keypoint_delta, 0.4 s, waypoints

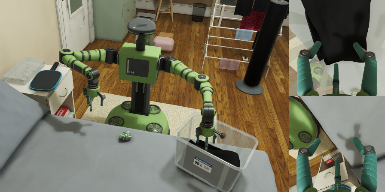R -261 1068 1340, -1 100 -9, -17 -9 -98, 90. L 420 1091 1062, 12 99 -9, -18 -6 -98, 90. Camera 1222, 4 58 81, 100 -6 0

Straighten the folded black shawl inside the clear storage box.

R500500500 L512496513500507510492497512
